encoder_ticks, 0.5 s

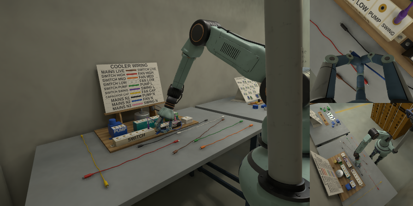R joints 2 44 97 44 38 40, 531 89 860, 7 42 -90, 21 -89 -40, 1, tips 0 -9 128, 8 1 133, -8 2 133. Torso joints 299. Base. Camera -175 567 1227, 82 -53 -22, -55 -83 -6
2069,2548,3152,2551,2479,2502,1,0,-9,128,8,1,133,-8,2,133,299,0,0,2048

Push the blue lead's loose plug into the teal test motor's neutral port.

2085,2443,3233,2561,2397,2276,3,0,-1,125,-13,-7,116,12,-6,116,299,0,0,2048
